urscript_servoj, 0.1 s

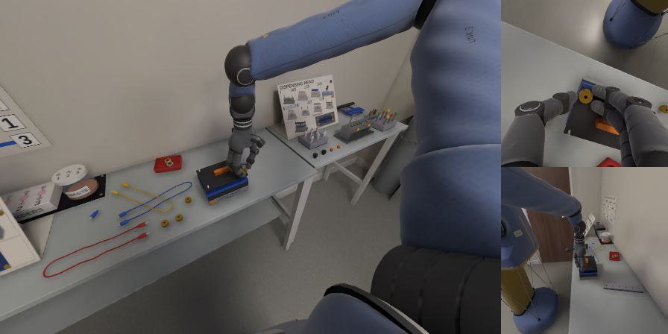R joints 126 42 -123 125 -69 17 54, 624 -222 123, -1 0 -100, -41 91 1, 24, tips 0 -24 177, 15 22 178, -15 23 178. Torso joints 618. Base. Camera 133 -39 591, 69 -29 -66, -39 -92 0
servoj([2.1958, 0.7334, -2.1426, 2.1814, -1.2094, 0.3028, 0.9461])
rq_move(215)
set_thumb([0.000, -0.024, 0.177])
set_index([0.015, 0.022, 0.178])
set_middle([-0.015, 0.023, 0.178])
set_torso([0.618])
set_base([0.000, 0.000, 0.0000])

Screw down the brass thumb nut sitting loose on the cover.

servoj([2.1979, 0.7294, -2.1457, 2.1818, -1.2084, 0.3002, 0.5509])
rq_move(214)
